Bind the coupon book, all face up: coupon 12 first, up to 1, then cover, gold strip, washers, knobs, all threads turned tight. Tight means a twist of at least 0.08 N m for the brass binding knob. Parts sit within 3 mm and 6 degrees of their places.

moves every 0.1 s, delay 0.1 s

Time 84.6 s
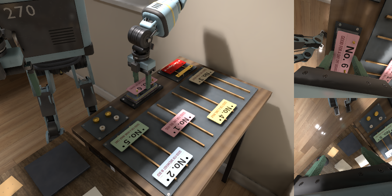C541 R411597362501600500595499532110e333551359 L492648442500600501575500434057e537563497

L500505500
L500505500
L500505500
L500506500
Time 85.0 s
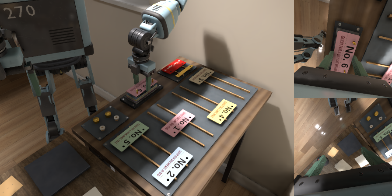C541 R411597362501600500595499532110e333551359 L492650442501600501575500434057e536564497

L500506500e500501497
L500505500
L500503499
L500502500
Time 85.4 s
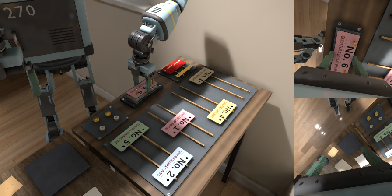C541 R411597362501600500595499532110e333550359 L492652442500600501575500434057e536565496

hold
hold
L500500500500499500510
L500500500500499500508
L500500500500500500500
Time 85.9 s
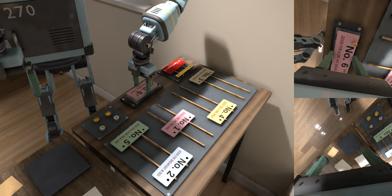C541 R411597362501600500595499532110e333550359 L492652442500600501575500434065e536565496

hold
L500496500
L500489500
L499481493
L497475481
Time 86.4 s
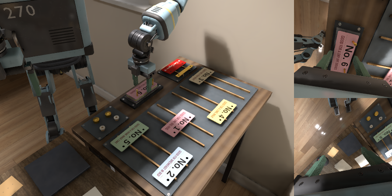C541 R411597362501600500595499532110e333550359 L492649442501600501575500434065e537563496

L494478468500500500511
L493487457
L492494451
L492498449
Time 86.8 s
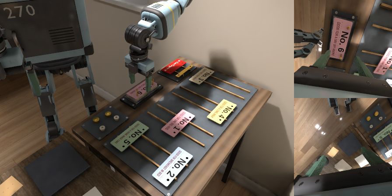C541 R411597362501600500595499532110e333550359 L490642427500600501575500434076e535572484

L491500449
L491501450e486519456
L491501450
L492500449
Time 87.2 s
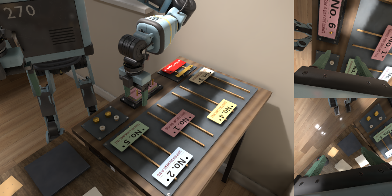C541 R411597362501600500595499532110e333550359 L486642405501600501575500434076e529581465

L492503451
L492508454
L494514463
L496518475
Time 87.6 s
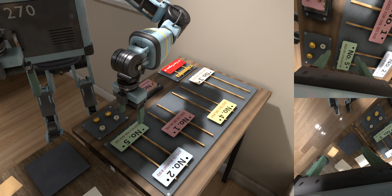C541 R411597362501600500595499532110e333550359 L483644385500600501575501434076e520586449

L498519487
L499515496
L501509500
hold
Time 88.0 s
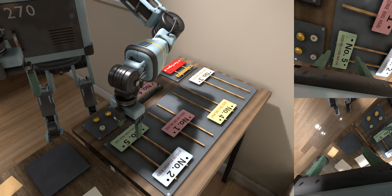C541 R411597362501600500595499532110e333550359 L482651380501600501575500434076e517588447

hold
hold
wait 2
L500506500500500500492
L500513499
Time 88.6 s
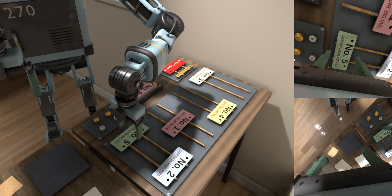C541 R411597362501600500595499532110e333550359 L482652380501600500575500434075e517589447

L500514500
L500511500
L501507500
hold
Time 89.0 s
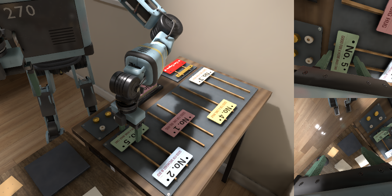C541 R411597362501600500595499532110e333551359 L482657380501600501575500434068e516590447

hold
L500500500500500500483
hold
hold
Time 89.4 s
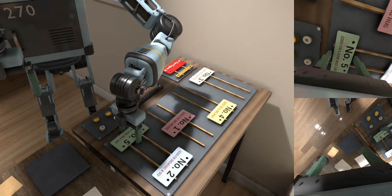C541 R411597362501600500595499532110e333550359 L482657380501600501575500434058e516590447

hold
L500498500
L500492500
L500484501
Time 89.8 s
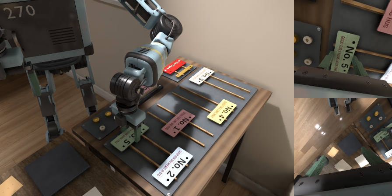C541 R411597362501600500595499532110e333551359 L482656380501600501575500434057e516590448

L501473507
L502465515
L505468529
L507479541e523485531
